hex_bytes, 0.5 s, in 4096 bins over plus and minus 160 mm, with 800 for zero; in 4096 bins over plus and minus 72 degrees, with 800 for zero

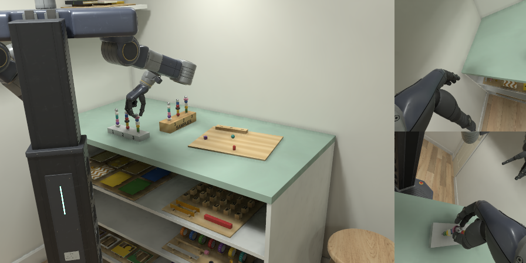R -295 561 1703, 0 100 0, -90 0 -44, 18, tips 15 30 124, 24 63 125, 6 63 125, -10 40 66, -22 39 60. L -722 437 1651, 0 100 0, 17 0 -99, 96, tips 15 12 123, 21 -106 124, 4 -106 125, -13 -107 122, -28 -104 102. Base. Camera 683, -1 36 93, 100 2 0

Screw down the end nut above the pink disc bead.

7E87E27FC800800800FFF7FF8517F98017A48028077B0803800800800800800800800800800800800800000800800800800800800800800800800800800800800800800800800
